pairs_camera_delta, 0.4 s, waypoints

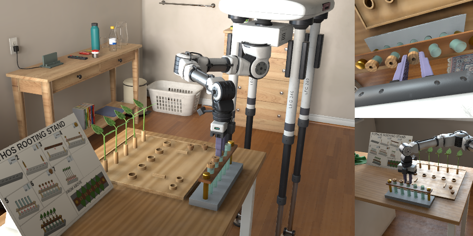R 151 117 1500, -2 94 35, 38 -31 87, 24. Base. Camera 775, 2 -94 -35

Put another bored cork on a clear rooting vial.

position x=+0 y=+3 z=+1 rotation rx=+0.2 ry=+0.1 rz=-0.1 grip=+15 | base forward=+0 left=+0 turn_left=+0.0
